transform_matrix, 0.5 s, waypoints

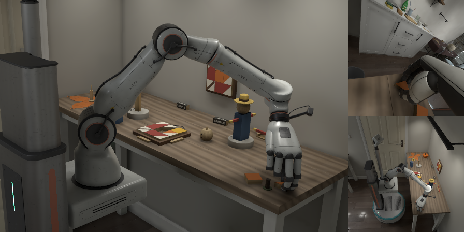R 485 -447 826, 0 1 -100, -68 -73 0, 27, tips 21 43 177, 34 91 178, 9 91 178, -14 57 94, -30 55 84. Base. Camera -748 -1154 1499, 67 67 -32, 71 -70 3
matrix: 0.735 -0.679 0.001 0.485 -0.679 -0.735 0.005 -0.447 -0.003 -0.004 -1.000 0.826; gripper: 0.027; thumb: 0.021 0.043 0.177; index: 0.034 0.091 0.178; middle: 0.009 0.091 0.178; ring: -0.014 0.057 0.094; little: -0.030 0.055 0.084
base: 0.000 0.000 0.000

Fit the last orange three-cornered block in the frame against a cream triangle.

matrix: 0.735 -0.678 0.002 0.485 -0.678 -0.735 0.005 -0.448 -0.002 -0.005 -1.000 0.825; gripper: 0.006; thumb: 0.022 0.054 0.173; index: 0.033 0.085 0.177; middle: 0.009 0.085 0.176; ring: -0.014 0.057 0.090; little: -0.029 0.056 0.080
